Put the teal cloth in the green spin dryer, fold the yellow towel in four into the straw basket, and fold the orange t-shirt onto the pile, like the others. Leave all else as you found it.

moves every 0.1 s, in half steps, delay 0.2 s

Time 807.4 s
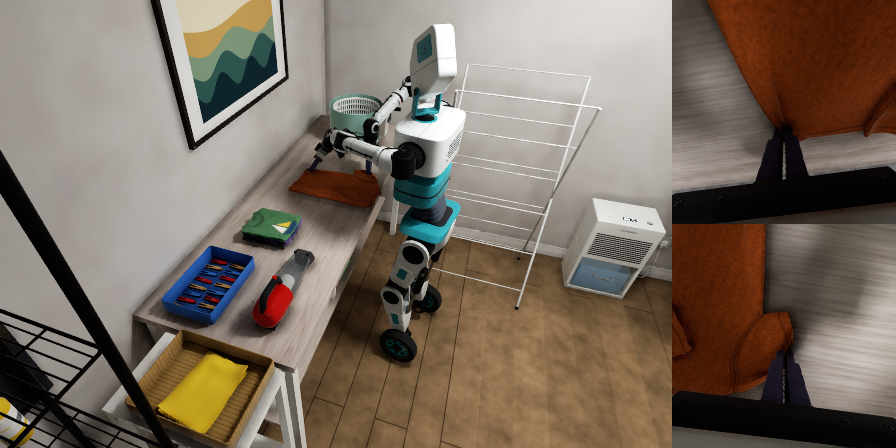C539 R539777701500600500534500594003e590676744 L462776707450585518466500406005e505692625

R498504498 L498510496
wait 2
R498494498 L498506496498500500497
R498484496 L498502494
R496472494 L498496494
R497464490 L498490494500498500500
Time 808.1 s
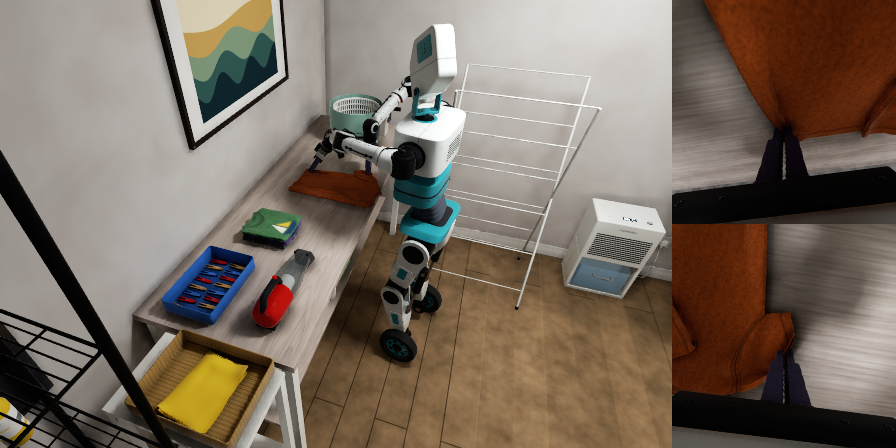C539 R538776700500600500534500594003e590675743 L462776706450585518466500406005e505692624

R495462486 L498486494
R495464484 L498486494
R493466481 L498488494
R491468479 L498490496
R490470475 L498490494
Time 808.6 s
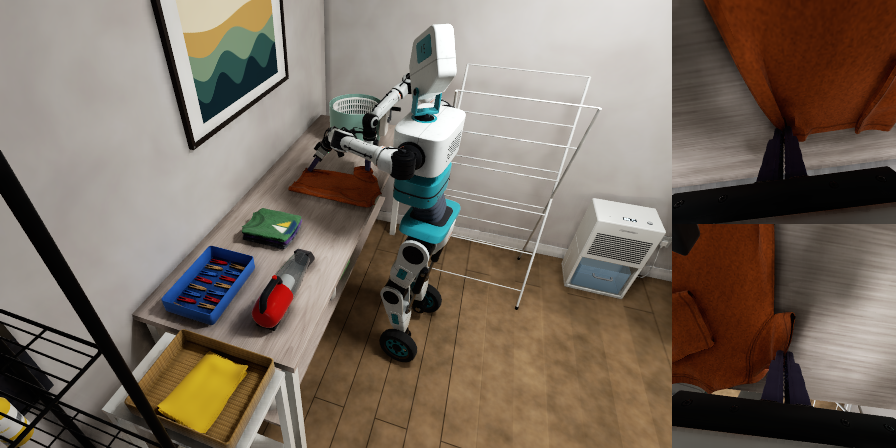C539 R537767696500600500534500594003e589671742 L462773704450585518467500406004e503689622

R490472471 L499490492
R490474471e481478485 L497492492
R490478469498500498500 L497492492
R488482467 L497492492
R486482467 L497494492
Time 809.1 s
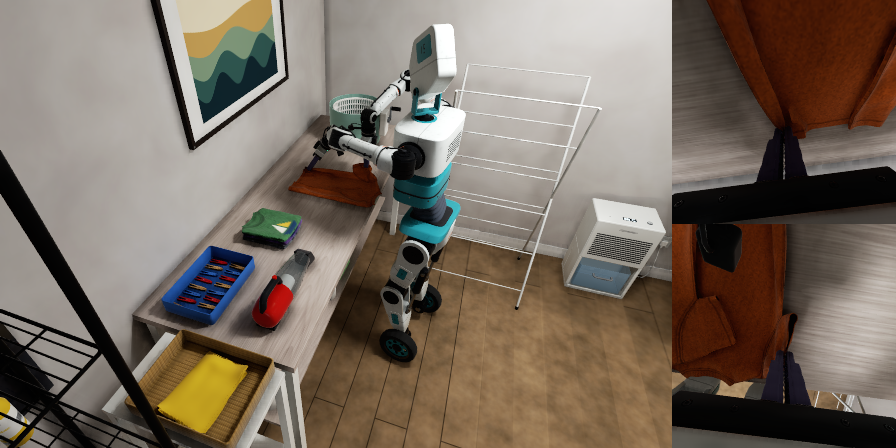C539 R534759689500600500534500594003e584666739 L461770702450585517467500406004e501687620

R488484465 L497496490
R488488465 L497496490
R487490463 L497496490
R487492463 L495496492
R490494469 L497498492
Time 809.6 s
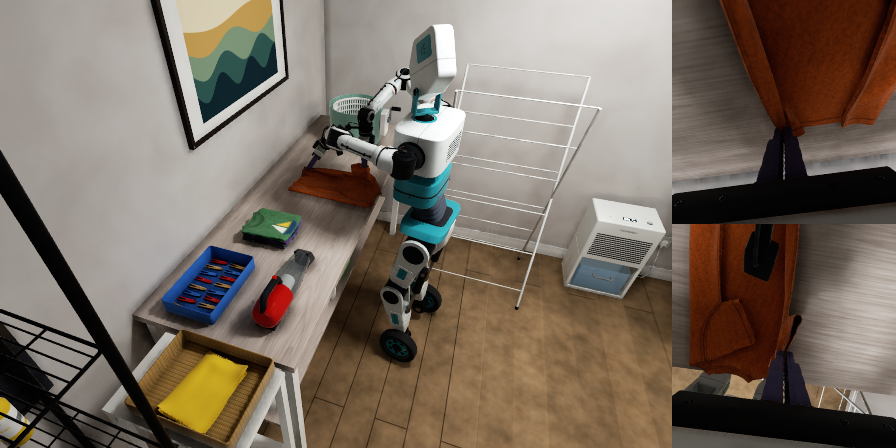C539 R531754680501600500534500594003e577664733 L460769700450585518466500406004e498685618

R492496477 L498498494
R495498488
hold
hold
hold
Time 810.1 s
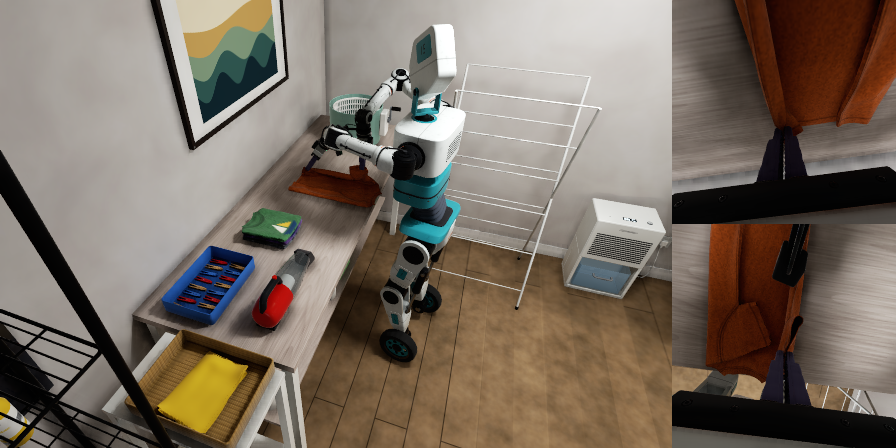C539 R529753674501600499534500594003e573664730 L459768698450585517467500406004e497684616

R499500492500500502509 L500500498500500500509
R495500482502500502490 L498500496500500500490
R490500471 L496498494
R486500467e474492474 L497496492
R488504465 L497496492
